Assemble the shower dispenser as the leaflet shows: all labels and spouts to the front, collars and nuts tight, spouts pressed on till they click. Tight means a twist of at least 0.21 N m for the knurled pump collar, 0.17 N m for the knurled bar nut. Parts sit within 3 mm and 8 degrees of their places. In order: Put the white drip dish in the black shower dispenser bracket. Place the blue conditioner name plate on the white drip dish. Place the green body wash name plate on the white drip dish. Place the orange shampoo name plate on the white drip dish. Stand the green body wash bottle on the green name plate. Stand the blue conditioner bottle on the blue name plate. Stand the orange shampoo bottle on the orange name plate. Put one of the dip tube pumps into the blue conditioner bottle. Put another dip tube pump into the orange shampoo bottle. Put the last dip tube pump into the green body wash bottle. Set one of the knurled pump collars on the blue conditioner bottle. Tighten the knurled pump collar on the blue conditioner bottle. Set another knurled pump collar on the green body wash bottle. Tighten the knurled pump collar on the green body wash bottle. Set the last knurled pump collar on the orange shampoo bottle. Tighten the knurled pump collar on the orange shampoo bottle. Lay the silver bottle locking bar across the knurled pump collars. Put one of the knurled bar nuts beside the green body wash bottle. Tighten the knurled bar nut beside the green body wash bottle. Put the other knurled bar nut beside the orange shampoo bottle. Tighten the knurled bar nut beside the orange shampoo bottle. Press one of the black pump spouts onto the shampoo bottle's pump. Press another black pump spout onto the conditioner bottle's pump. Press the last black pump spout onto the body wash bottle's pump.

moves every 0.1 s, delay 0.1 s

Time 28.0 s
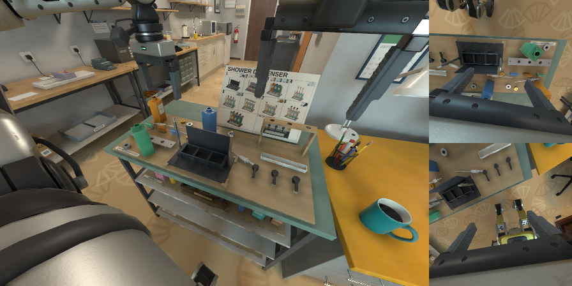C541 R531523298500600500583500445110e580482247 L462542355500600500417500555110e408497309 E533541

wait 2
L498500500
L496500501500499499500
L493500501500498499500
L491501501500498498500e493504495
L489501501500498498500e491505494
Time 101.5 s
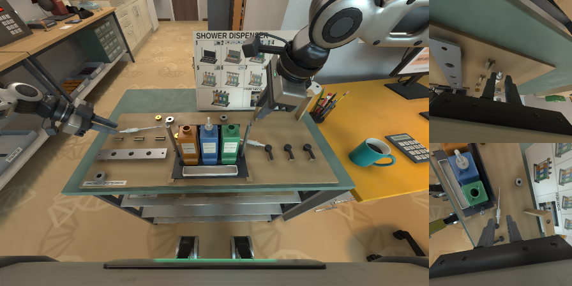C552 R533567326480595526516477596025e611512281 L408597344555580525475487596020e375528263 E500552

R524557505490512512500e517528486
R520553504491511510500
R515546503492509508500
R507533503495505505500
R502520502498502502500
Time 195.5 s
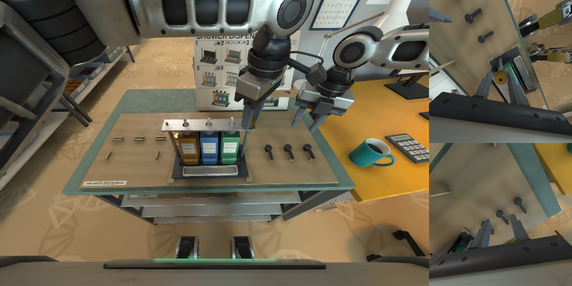C552 R569580329500600500592500460041e614508275 L524564318500600500452500412034e452509307 E500552

L500500500500464500500
L500500500500486500500
hold
L500500500
L500500500500504500478
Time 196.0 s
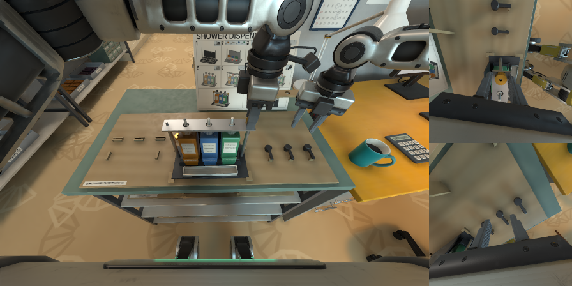C552 R569581329500600500592500460041e614508275 L524564318500600500483500401034e453507306 E500552

L500500500500525500500
L500500500500547500500
L500500500500558500500e500508502
L500500500500560500500
L500500500500560500500e499506501
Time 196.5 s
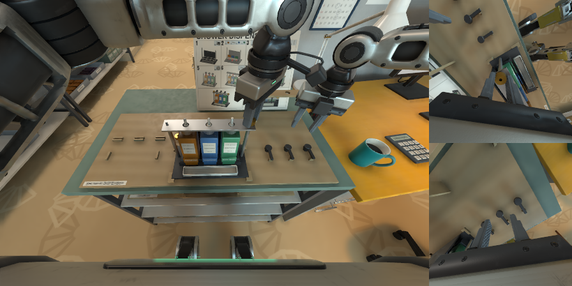C552 R569581329500600500592500460041e614508275 L524564318500600500425500434023e452510307 E500552

L500500500499560500500
L500500499499560500500
L500500499499560499500e499504501
L499500499499560500500
L499500499500560500500
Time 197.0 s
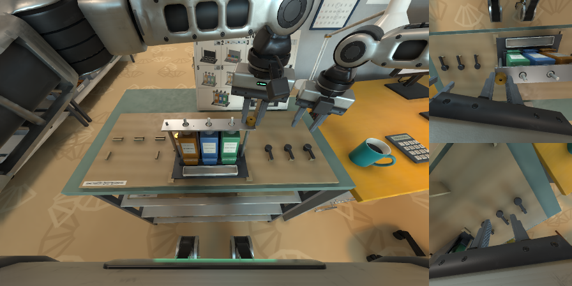C552 R569580329500600500592500460041e614508275 L524564318500600500411500547023e453513307 E500552

L499500499500561500500
L499500500500561500500e501505501
L499500500500560500500
L499500500500560500500
L499500500500560500500e499502500
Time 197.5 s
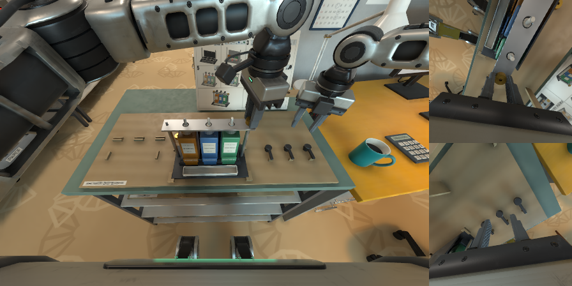C552 R569580329500600500592500460041e614508275 L524564318500600500502500600023e453517308 E500552

L499500500500560500500
L499500500500560500500
L499500500500560500500
L499500500500560500500e499501500
L499500501500560500500
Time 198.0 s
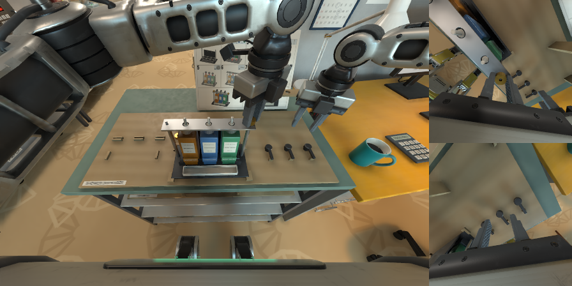C552 R569580329500600500592500460041e614508275 L524564318500600500585500553023e453518308 E500552

L499500501500560500500
L499500501500560500500
L499500501500560500500e499500500
L500500501500560500500
L500500501500560500500
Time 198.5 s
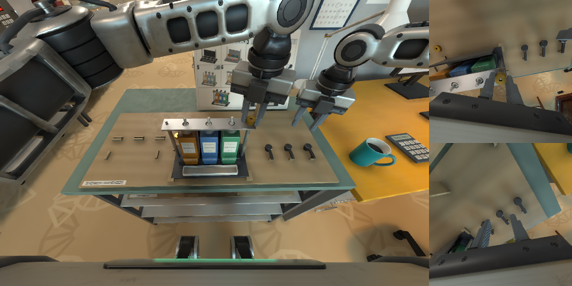C552 R569580329500600500592500460041e614508275 L524563318500600500580500440023e453519308 E500552

L500500501500556500500
L500500500500536500500
L500500500500510500511
L500500500500478500500e499497500
L500500500500453500500
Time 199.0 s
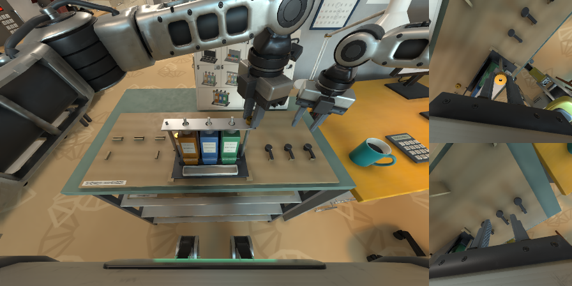C552 R569580329500600500592500460041e614508275 L524564318500600500550500413034e453520308 E500552

L500500500500442500500
L500500500500440500500e500498500
L500500500500440500500
L500500500500440500500e498494499
L500500500500440500500
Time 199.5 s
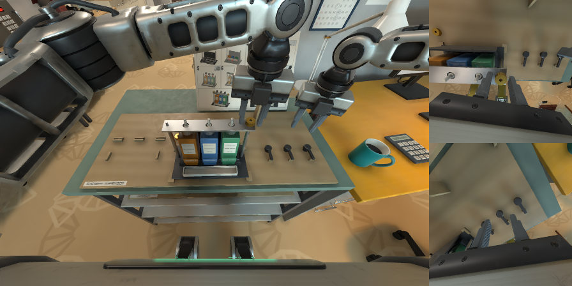C552 R569581329500600500592500460041e614508275 L524564318500600500600500503034e453519308 E500552

L500499500500440500500
L500499500500440500500
L500500500500440501500e501497500
L500500500500440501500
L501501500500440500500e499493499
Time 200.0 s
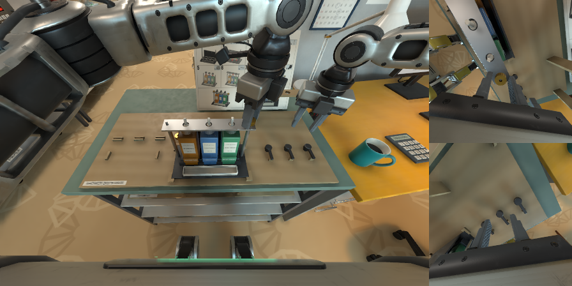C552 R569581329500600500592500460041e614508275 L524564318500600500542500591034e453518308 E500552

L500501500500440500500
L500499500500440500500
L500499500500440500500
L500500500500440500500
L500500500500440500500e500493499
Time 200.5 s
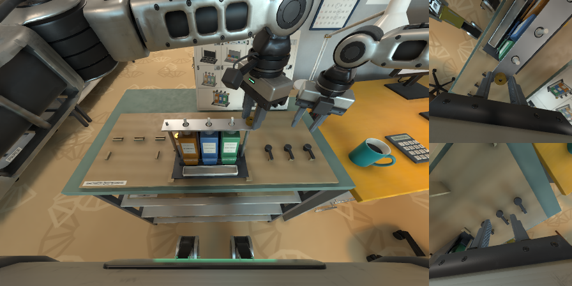C552 R569580329500600500592500460041e614508275 L524564318500600500448500585034e453516308 E500552

L500500500500440500500
L500500500500439500500
L500500500500440500500e500494499
L500500500500440500500
L500500500500440500500
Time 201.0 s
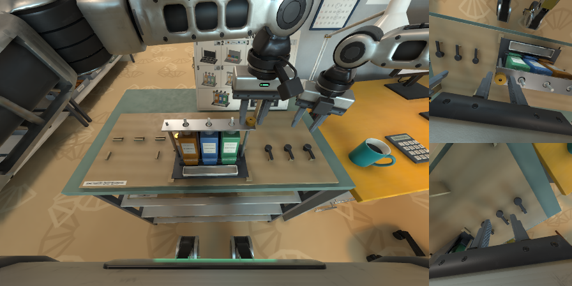C552 R569580329500600500592500460041e614508275 L524564318500600500402500481034e452512307 E500552

L500500500500440500500e500492498
L500500500500440500500
L500500500500440500500
L500500500500444500500
L500500500500464500500
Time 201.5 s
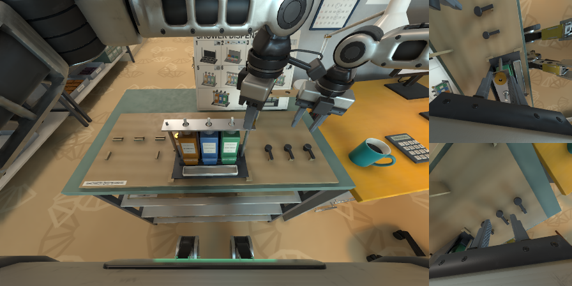C552 R569580329500600500592500460041e614508275 L524564318500600500471500404034e452509306 E500552

L500500500500486500500e500496499
hold
L500500500
L500500500500505500478
L500500500500525500500
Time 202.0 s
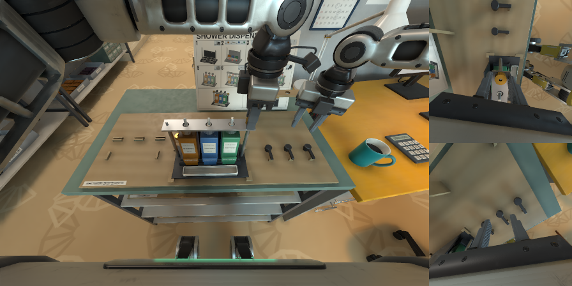C552 R569580329500600500592500460041e614508275 L524564318500600500480500402024e453508306 E500552

L500500500500547500500
L500500500499558500500e500505501
L500500500499560500500
L500500500500560500500
L500500500500560500500
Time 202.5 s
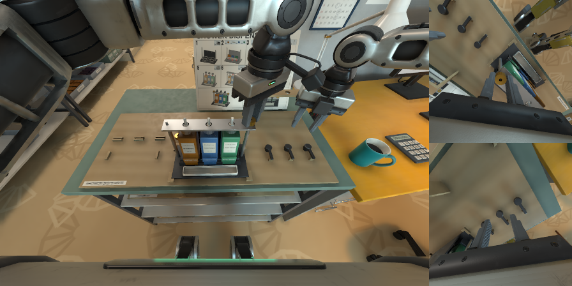C552 R569580329500600500592500460041e614508275 L524564318500600500412500452024e452510307 E500552

L500500500500560500500
L500500500500560500500e500505501
L499500500499560500500
L499500500499560500500
L499500500500560499500e499503501
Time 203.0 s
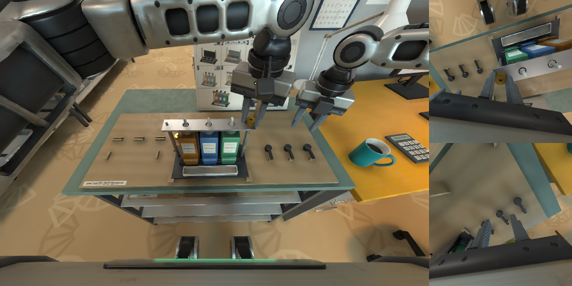C552 R569580329500600500592500460041e614508275 L524564318500600500424500565024e453515308 E500552

L499500500500560499500
L499500500500560500500
L499500500500560501500
L499500500500560500500e500501500
L499500500500560500500
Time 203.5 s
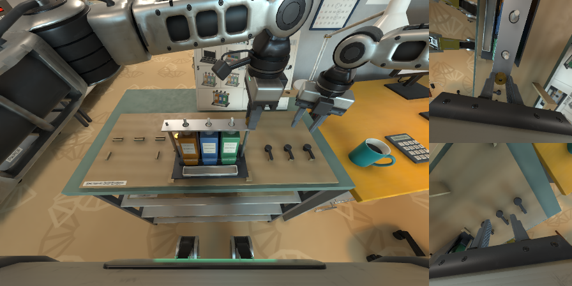C552 R569581329500600500592500460041e614508275 L524564318500600500513500599024e453517308 E500552

L499500500500560500500
L499500500500560500500
L499500500500560500500
L499500500500560500500e500501500
L499500500500561500500
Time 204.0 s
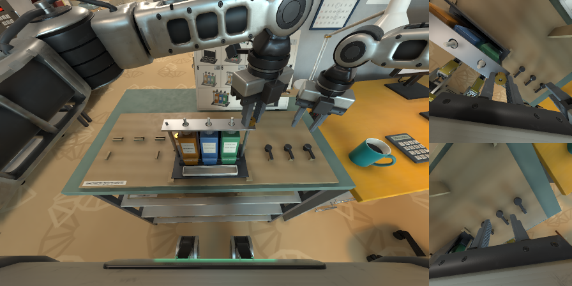C552 R569580329500600500592500460041e614508275 L524564318500600500597500523024e453519308 E500552

L499500500500561500500
L499500500500560500500
L500500500500560500500e500500500
L500500500500560500500
L500500500500556499500
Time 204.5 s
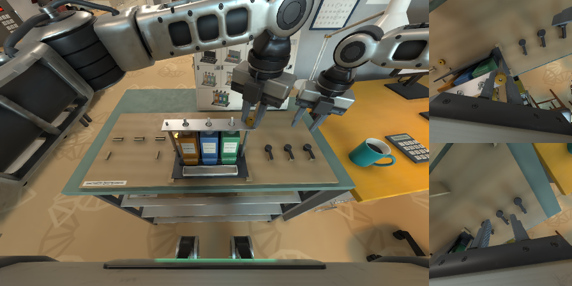C552 R569580329500600500592500460041e614508275 L524564318500600500565500424024e453520308 E500552

L500500500500536500500
L500500500500510500510
L500500500500478500500
L500500500500453500500e500497500
L500500500500442500500
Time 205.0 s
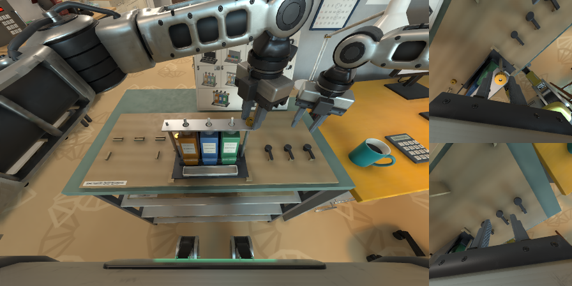C552 R569581329500600500592500460041e614508275 L524565318500600500566500425034e453521308 E500552

L500500500500440500500e500496500
L500500500500440500500
L500500500500440500500
L500500500500440500500e498495499
L500500500500440500500
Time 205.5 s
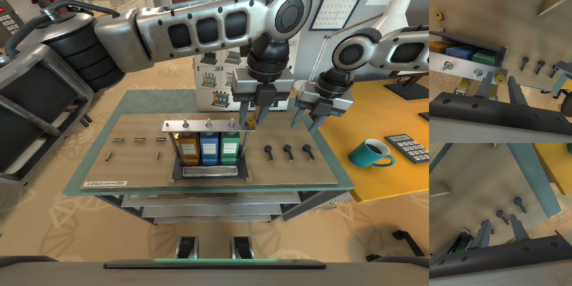C552 R569581329500600500592500460041e614508275 L524565318500600500597500525034e453519308 E500552

L500499501500439501500
L500499500500440500500
L500500500500440500500e500497500
L500500500500440500500
L500500500500440500500e499493499
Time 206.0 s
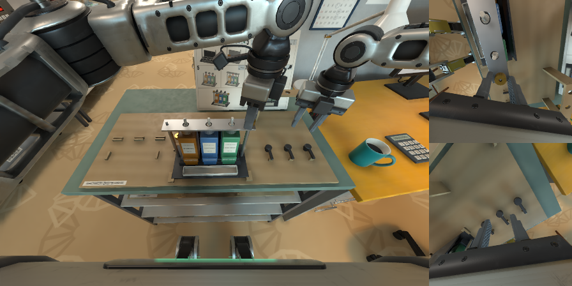C552 R569580329500600500592500460041e614508275 L524564318500600500521500598034e453518308 E500552

L500501500500440500500
L500500500500440500500
L500500500500440500500
L500500500500440500500e499493499
L500500500499440500500
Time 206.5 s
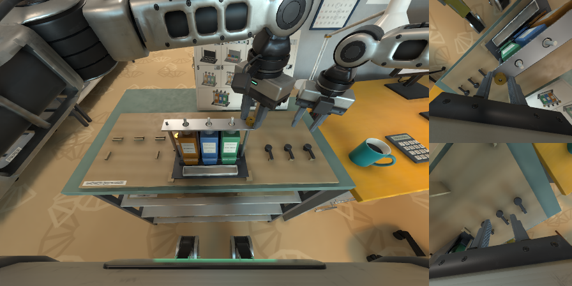C552 R569580329500600500592500460041e614508275 L524564318500600500430500572034e452516308 E500552

L500500500499440500500
L500500500500440500500
L500500500500440501500e499492498
L500500500500440501500
L500500500500440500500
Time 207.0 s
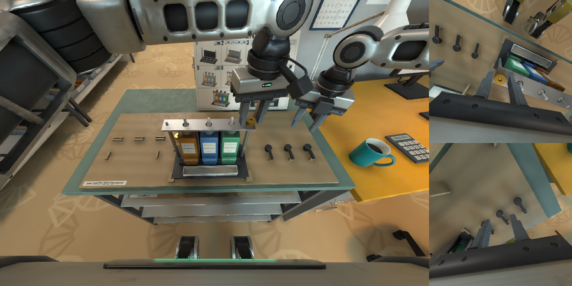C552 R569580329500600500592500460041e614508275 L524564318500600500408500460034e453512307 E500552

L500500500500440500500
L500500500500439500500e500492498
L500500500500443500500
L500500500500464500500
hold
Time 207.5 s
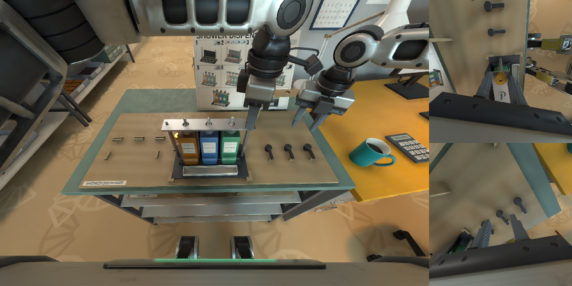C552 R569580329500600500592500460041e614508275 L524564318500600500481500402034e452509306 E500552

hold
hold
L500500500500525500479
L500500500500549500500
L500500500500559500500e500504501
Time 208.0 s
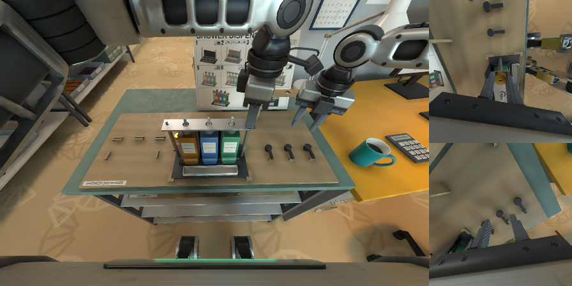C552 R569580329500600500592500460041e614508275 L524564318500600500450500413024e453510307 E500552

L500500500500560500500
L500500500500560500500
L500500500500560499500
L500500499500560499500e498504501
L500500499500560500500
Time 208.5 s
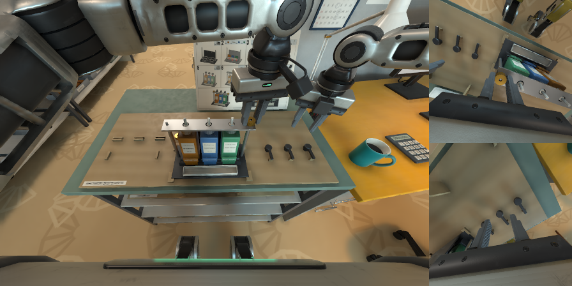C552 R569580329500600500592500460041e614508275 L524564318500600500400500494024e452513307 E500552

L499500499500560500500
L499500499499560500500
L499500500499561500500e501505501
L499500500500561500500
L499500500500560500500
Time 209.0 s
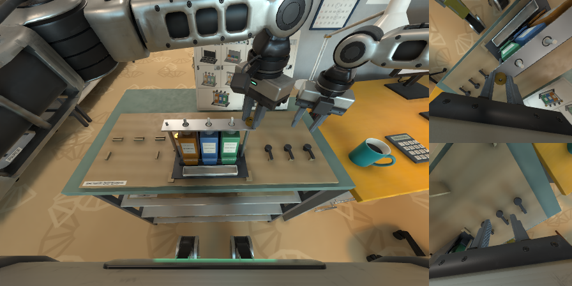C552 R569580329500600500592500460041e614508275 L524564318500600500450500586024e452516308 E500552

L499500500500560500500e499502500
L499500500500560500500
L499500500500560500500
L499500500500560500500
L499500500500560500500e500501500
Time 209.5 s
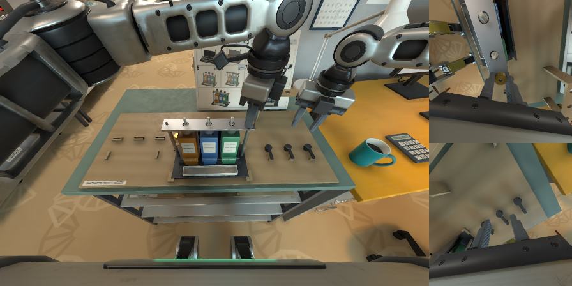C552 R569580329500600500592500460041e614508275 L524564318500600500554500584024e453518308 E500552

L499500500500560500500
L499500500500560500500
L499500500500560500500
L499500500500560500500e499500500
L500500500500560500500
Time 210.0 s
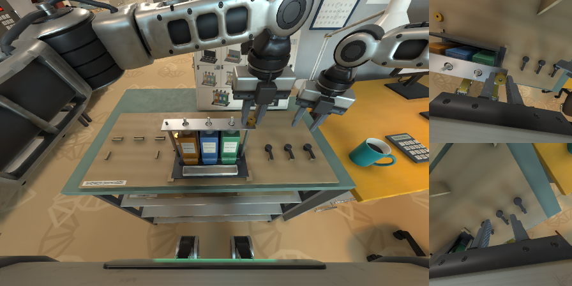C552 R569580329500600500592500460041e614508275 L524564318500600500598500479024e453519308 E500552

L500500500500560500500
L500500500500560500500
L500500500499556500500
L500500500499536500500
L500500500500510500510e500498500
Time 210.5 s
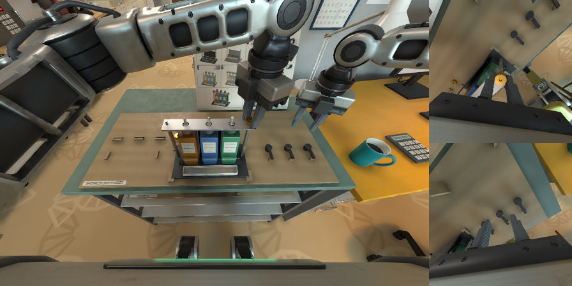C552 R569580329500600500592500460041e614508275 L524564318499600500539500408024e453521308 E500552

L500500500500480499500
L500500500500457500500
L500500500500446500500e500498500
L500500500500444500500
L500500500500444500500e500497500
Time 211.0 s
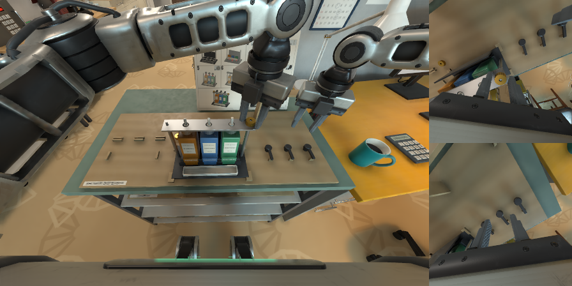C552 R569581329500600500592500460041e614508275 L524565318500600500590500456034e453521308 E500552

L500500500500444500500
L500500500500444500500e498494499
L500500500500444500500
L500499500500444501500
L500499500500444501500
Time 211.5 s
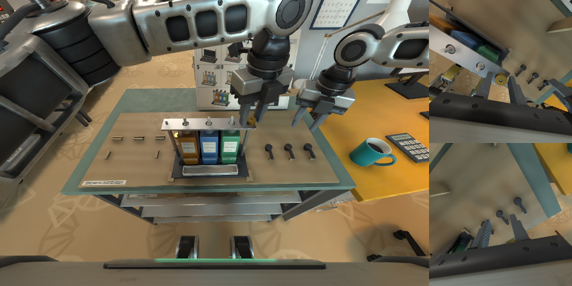C552 R569580329500600500592500460041e614508275 L524564318500600500589500545034e453518308 E500552

L500500500500444500500
L500500500500444500500e499496500
L500500500500444500500
L500500500500443500500
L500501500500444500500
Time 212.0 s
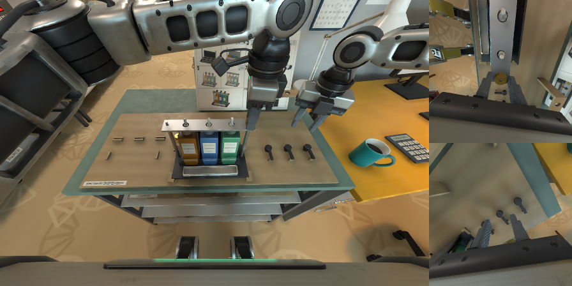C552 R569580329500600500592500460041e614508275 L524564318500600500508500600034e453518308 E500552

L500500500500444501500e500495499
L500500500500444501500
L500500500500444500500
L500500500500444500500e499494499
L500500500500448500500
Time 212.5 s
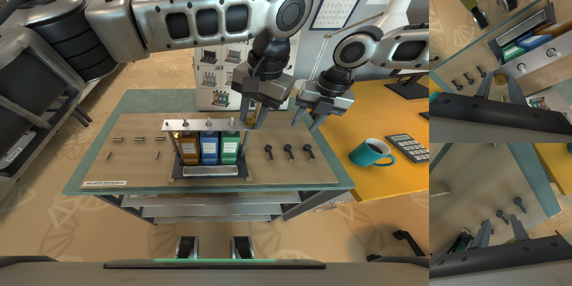C552 R569580329500600500592500460041e614508275 L524564318500600500413500550034e453515308 E500552

L500500500500467500500
L500500500500487500500
hold
hold
L500500500500524500479
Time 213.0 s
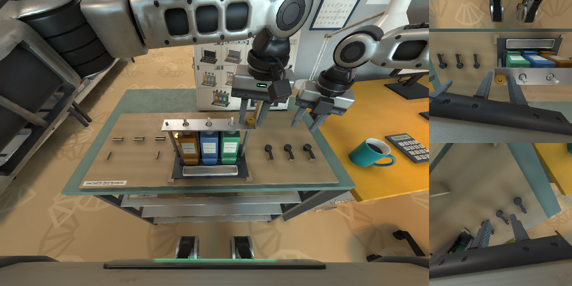C552 R569580329500600500592500460041e614508275 L524564318500600500402500522034e452514308 E500552

L500500500500546500500
L500500500500556500500e500502500
L500500500500556500500
L500500500500557500500
L500500500499554500500
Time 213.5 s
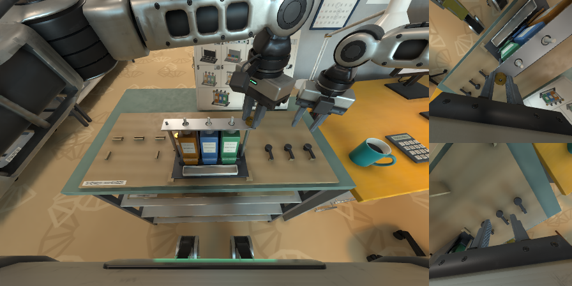C552 R569580329500600500592500460041e614508275 L524564318500600500460500592024e453516308 E500552

L500500500499541500500
L500500500500527499500e498498500
L500500500500520499500
L500500500500519500500
L500500500500519500500
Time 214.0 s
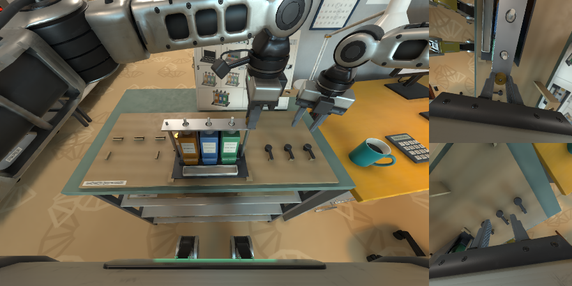C552 R569580329500600500592500460041e614508275 L524564318500600500514500599023e453517308 E500552

L500500500500521500500
L500500500500534500500
L500500500500545500500
L500500500500539500500
L500500500500527500500
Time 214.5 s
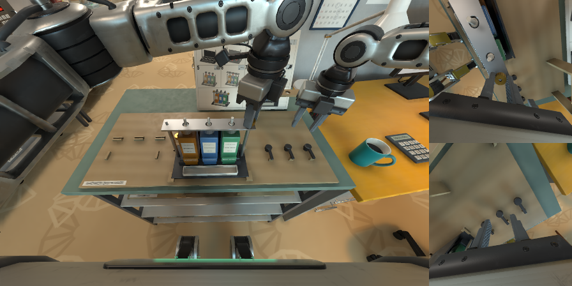C552 R569580329500600500592500460041e614508275 L524564318500600500564500577023e453518308 E500552

L500500500500520500500
L500500500500519500500e500498500
L500500500500519500500
L500500500500518500500
L500500500500518500500
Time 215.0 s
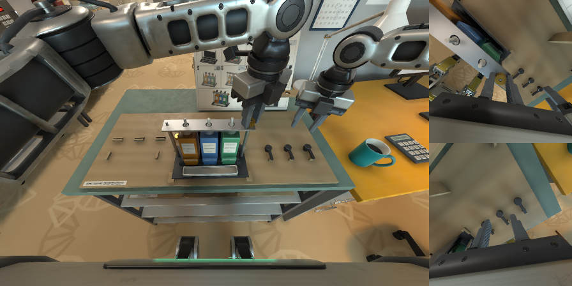C552 R569581329500600500592500460041e614508275 L524565318500600500589500545023e453519308 E500552

L500500500500519500500
L500500500500519500500
L500500500500518500500
L500500500500518500500
L500500500500521500500
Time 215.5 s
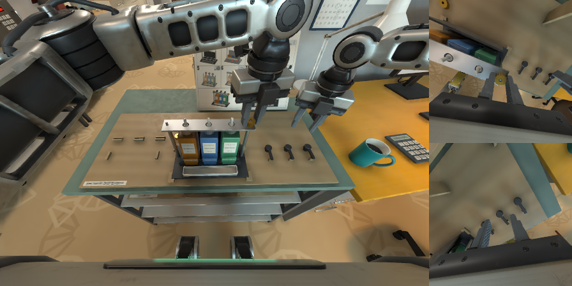C552 R569580329500600500592500460041e614508275 L524565318500600500599500513023e453520308 E500552

L500500500500535500500e501500500
L500500499499546500500
L500500500500488500500
hold
hold
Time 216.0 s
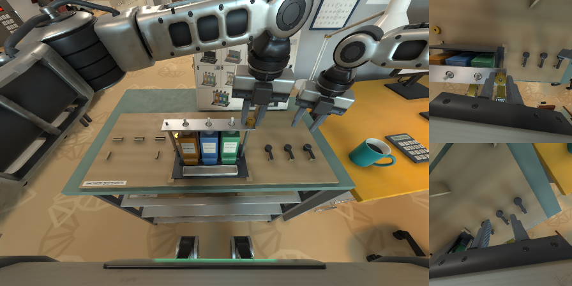C552 R569580329500600500592500460041e614508275 L524564318500600500600500495024e453520308 E500552

hold
hold
hold
L500500500500504500500
Re502505500 L500500500500524500500
L500500500500542500500
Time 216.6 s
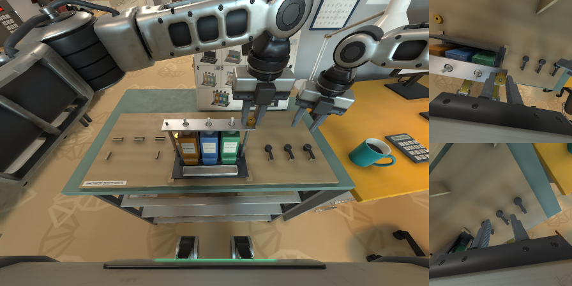C552 R569580329500600500592500460041e615509275 L524565318500600500599500487023e453521308 E500552

L500500500500534500500
R498501500500499500500 L500500500500515500510
R492504498500496500500
R483508497500491500500 L500499500
R470515494500483500500 L499495500
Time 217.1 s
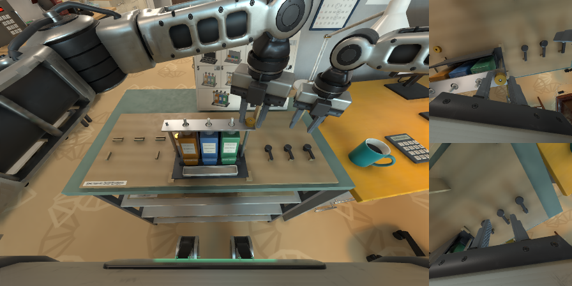C552 R567582328500600500593500464041e614510276 L524565318500600500591500458034e453521309 E500552

R461522492500477500500e481501523 L499488500
R461527492500477500500 L496476500500499500500
R468528493500481500500 L491467501500496500507e492475497
R480523495500488500500 L480469506500490500500e482473497
R491515497 L469479512500483500500e473477497
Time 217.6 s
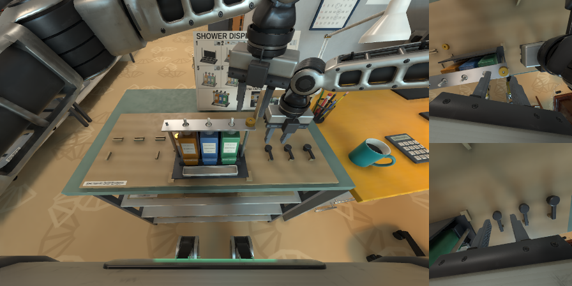C552 R549594325500600499600500499041e605511287 L521554319500600500592500462041e452515308 E500552

R498507500500499501500 L458493519500475500500e461488497
R499502500 L452503525500470500500e457498497
L448508527500467500500e457504496
L447509528500466500500e461506495
L448509527500467500500e464505493
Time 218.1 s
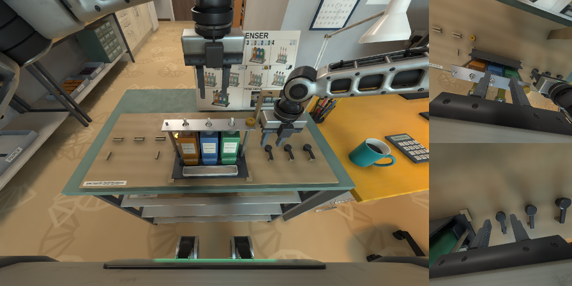C552 R548597324499600499600501501041e604513289 L497552331500600501599500512041e432510306 E500552

L449511526500467500500
L455518522500467500500
L462527516500468501500
L472539508500469501500
L481549502500469500500
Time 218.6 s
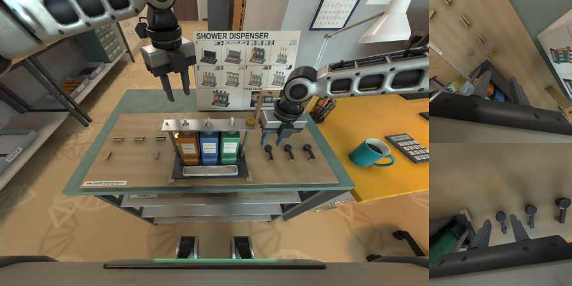C552 R548597324499600499600501501041e604513289 L472565342500600500571500570041e413518302 E500552

L486556498500470500500
L488557497500471500500
L490553496500475500500
L492545497500480500500
L495531499501487500500
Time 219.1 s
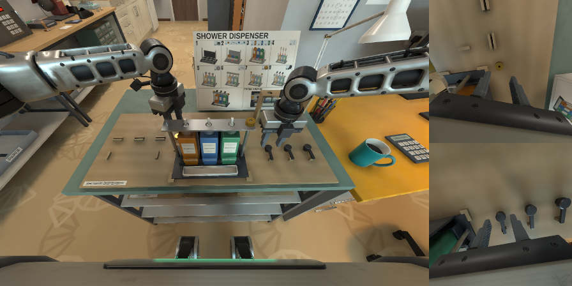C552 R548597324499600499600501501041e604513289 L466593341500600500530500595041e408531299 E500552

L497519500501494500500
L499508499
hold
L501500500
hold
L500501500
L500508500499500500500
